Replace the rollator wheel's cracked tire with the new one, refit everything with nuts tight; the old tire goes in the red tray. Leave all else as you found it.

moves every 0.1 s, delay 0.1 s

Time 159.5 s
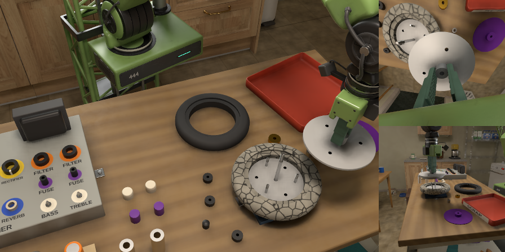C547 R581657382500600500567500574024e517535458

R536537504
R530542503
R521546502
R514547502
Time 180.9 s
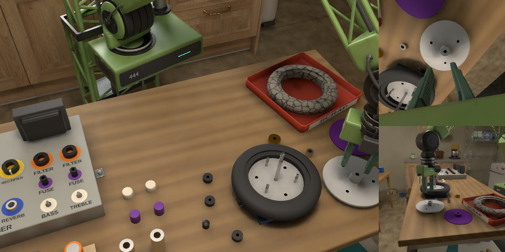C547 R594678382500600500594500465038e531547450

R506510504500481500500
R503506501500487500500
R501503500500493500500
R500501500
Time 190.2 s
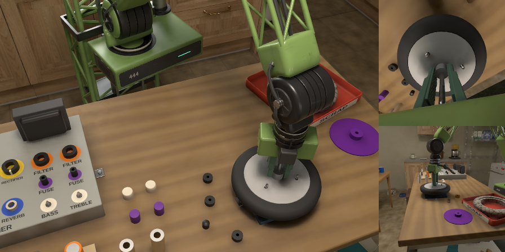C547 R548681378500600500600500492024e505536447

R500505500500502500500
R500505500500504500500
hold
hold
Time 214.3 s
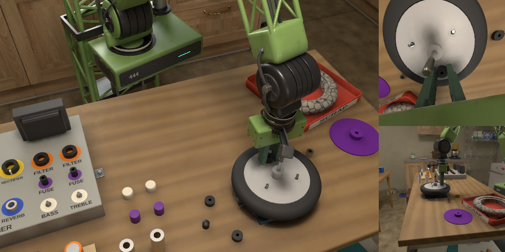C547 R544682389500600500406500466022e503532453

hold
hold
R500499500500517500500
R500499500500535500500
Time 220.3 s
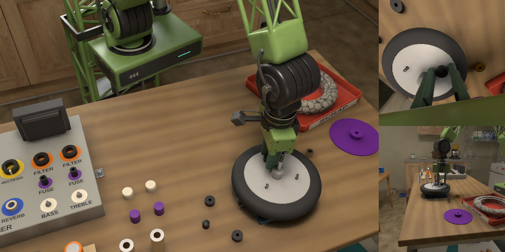C547 R544682389500600500474500597030e503532453

R500500500500460500500
R500500500500460500500
R500500500500460500500
R500500500500460500500
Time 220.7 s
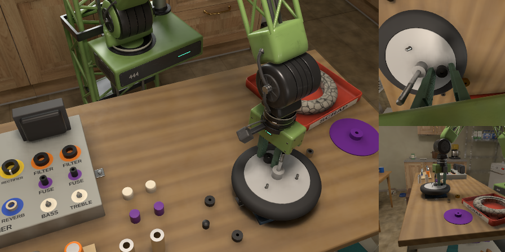C547 R544682389500600500424500565030e503532453

R500500500500460500500
R500500500500459500500
R500500500500459500500
R500500500500459500500
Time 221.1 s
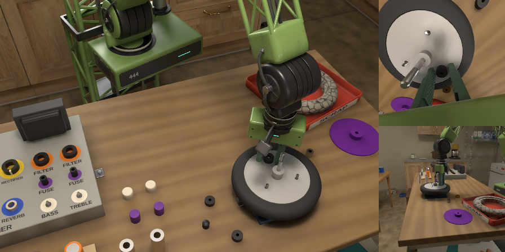C547 R544682389500600500400500509030e503532453

R500500500500459500470
R500500500500469500500
R500500500500486500500
hold
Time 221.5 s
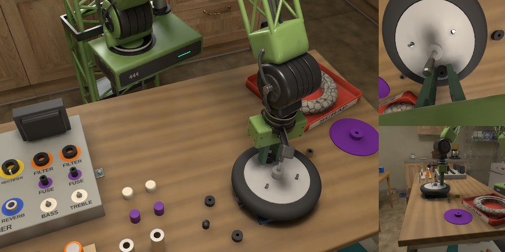C547 R544682389500600500406500466022e503532453

hold
hold
R500500500500517500500
R500500500500534500500
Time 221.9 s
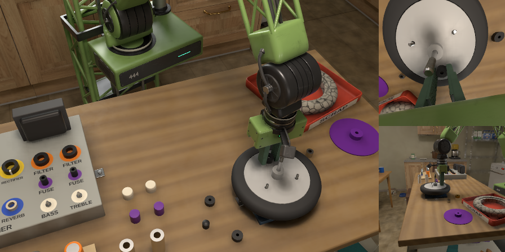C547 R544682389500600500403500475021e503532453

R500500500500540500500
R500500500500540500500
R500500500500540500500
R500500500500540500500
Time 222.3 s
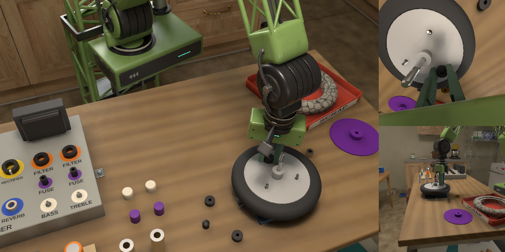C547 R544682389500600500406500535021e503532453

R500500500500540500500
R500500500500541500500
R500500500499541500500
R500500500499540500500
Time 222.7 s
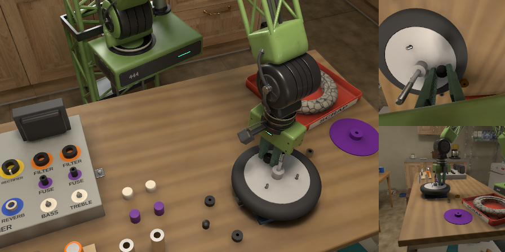C547 R544682389500600500443500582021e503532453

R500500500500540500500
R500500500500540500500
R500500500500541500500
R500500500500541500500
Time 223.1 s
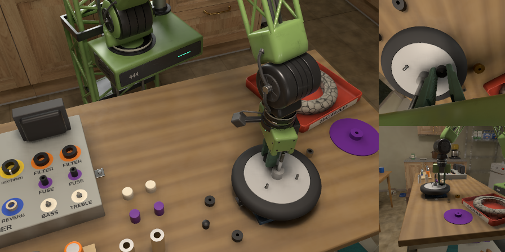C547 R544682389500600500500500600021e503532453

R500500500500540500500
R500500500500540500500
R500500500500540500500
R500500500500540500500
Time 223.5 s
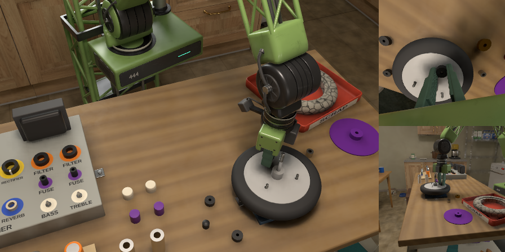C547 R544682389500600500557500582021e503532453

R500500500500541500500
R500500500500541500500
R500500500500540500500
R500500500500540500500
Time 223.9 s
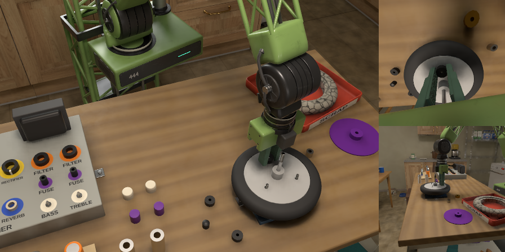C547 R544682389500600500594500534021e503532453

R500500500500540500500
R500500500500541500500
R500500500500541500500
R500500500500540500500
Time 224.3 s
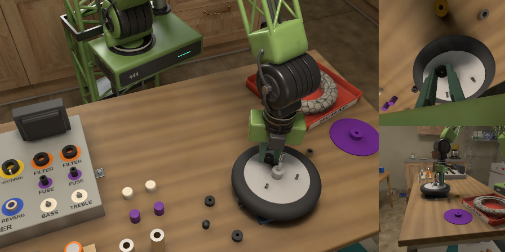C547 R544682389500600500597500474021e503532453

R500500500500540500500
R500500500500540500500
R500500500500540500500
R500500500500541500500
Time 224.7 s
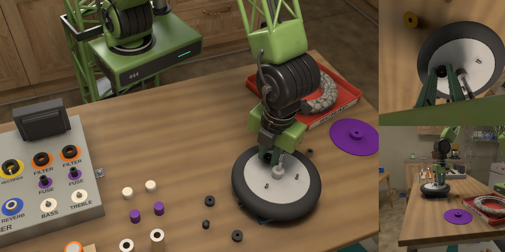C547 R544682389500600500565500424021e503532453

R500500500500541500500
R500500500500540500500
R500500500500540500500
R500500500500541500500
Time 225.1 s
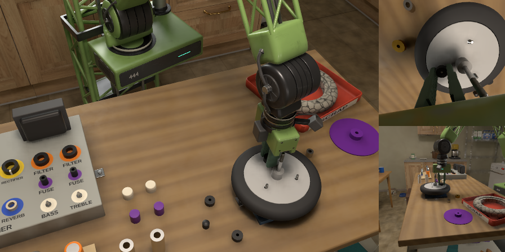C547 R544682389500600500510500401021e503532453

R500500500500542500500
R500500500500542500500
R500500500500542500500
R500500500500537500500
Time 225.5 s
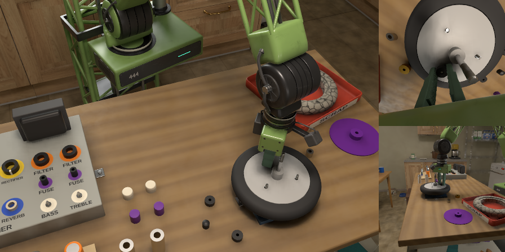C547 R544682389500600500452500412023e503532453

R500500500500522500500
hold
hold
R500500500500502500510
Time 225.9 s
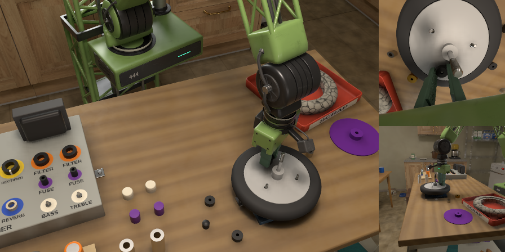C547 R544682389500600500437500423023e503532453

R500500500500502500508
hold
hold
hold
hold
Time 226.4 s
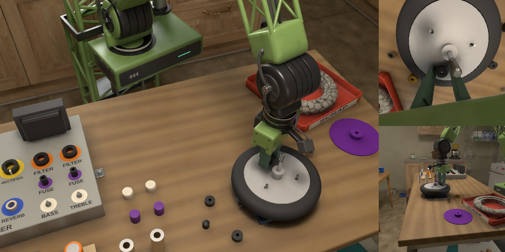C547 R544682389500600500436500424031e503532453

R500486500
R499474500500498500500
R493474498500490500500
R487484493500481500500
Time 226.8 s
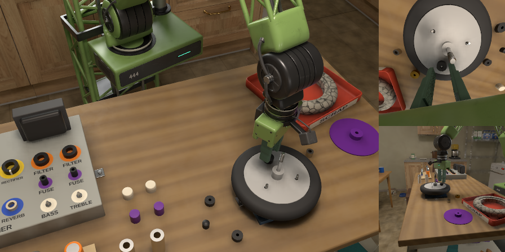C547 R543674388500600500441500420031e500528457

R481492489500472500500
R476495487500466500500
R474500485500464500500
R474503486500463500500
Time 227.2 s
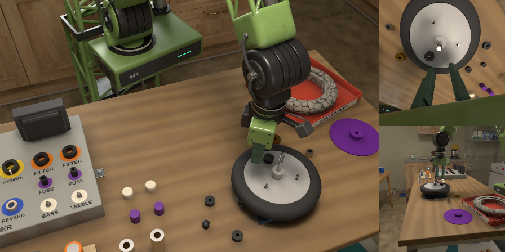C547 R534671383500600500484500401031e494527455

R474506486500463501500
R474507486500463501500
R475509486500463500500
R476511487500463500500
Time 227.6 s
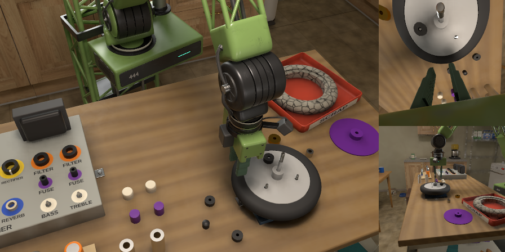C547 R522674377500600500539500408031e489529450

R477514487500463500500
R479515489500463500500
R483515491500463500500
R487514493500463500500
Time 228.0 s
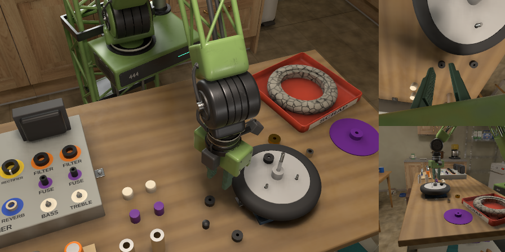C547 R514681372500600500582500442031e485532444

R491513495500462500500
R495511497499461500500
R498508499499461500500
R499505499500461500500
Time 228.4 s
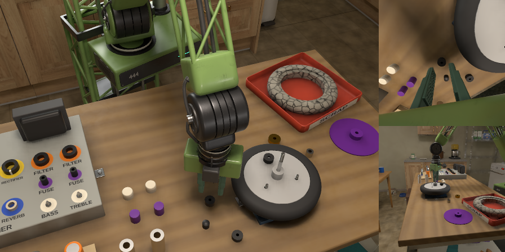C547 R511686370500600500600500497031e485534440

R500504499500467500500
R500503500500476500500
R500502500500486501500
R500501500
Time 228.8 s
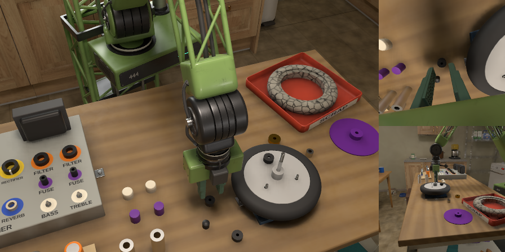C547 R511687370500600500594500534031e485535439

R500501500500499500500
hold
hold
hold
R500505500
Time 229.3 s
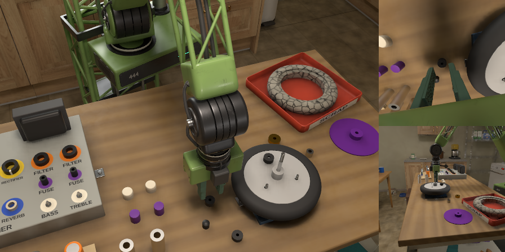C547 R511687370500600500594500535031e485535439

R500511501
R500517500
R500519500
R500517500
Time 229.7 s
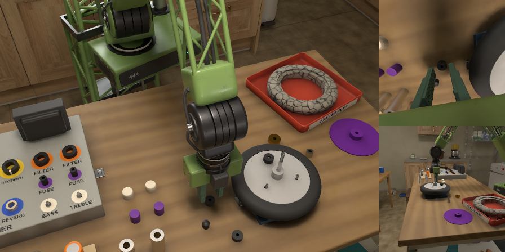C547 R511692370500600500594500535031e487538435

R500511501
R500506500
R500503500
hold
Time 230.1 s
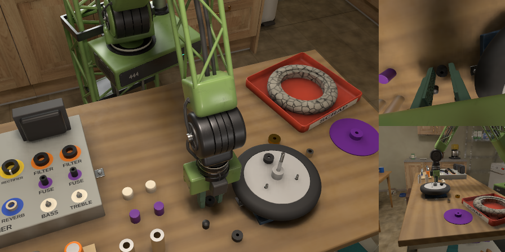C547 R511697370500600500594500535031e487540433

R500500500500500500469
hold
hold
hold
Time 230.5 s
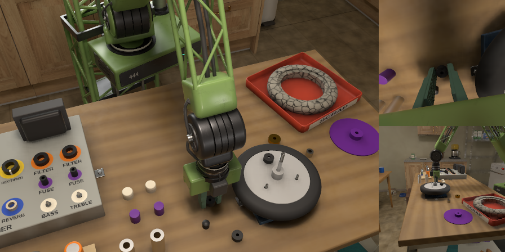C547 R511697370500600500594500535022e487540433

hold
hold
hold
hold
R500495500
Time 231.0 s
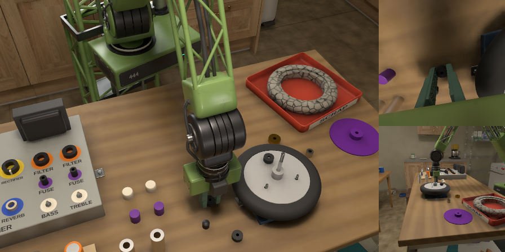C547 R511697370500600500594500535021e487540433

R500490500500498500500
R500484500500490500500
R502481500500480500500
R505476500500470500500
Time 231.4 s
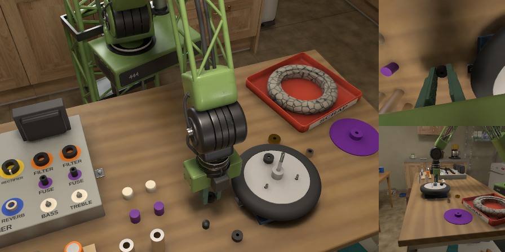C547 R511691370500600500587500549021e486537437

R508473500500463500500
R511474500500460500500
R515476500500459500500
R518478500500459500500
